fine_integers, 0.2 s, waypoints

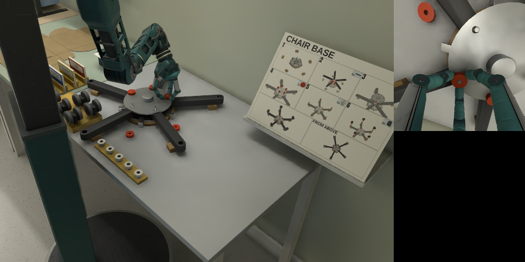R 370 183 849, 0 0 -100, -31 95 0, 27, tips 0 -21 152, 19 11 152, -20 12 153. Base. Camera -169 -935 1640, 41 67 -61, 87 -50 4
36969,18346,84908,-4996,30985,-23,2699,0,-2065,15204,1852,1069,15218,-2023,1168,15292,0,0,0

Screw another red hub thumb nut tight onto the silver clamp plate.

37092,18484,84906,-4834,31014,-12,2808,0,-2165,15104,1952,1069,15118,-2123,1168,15192,2,0,-1
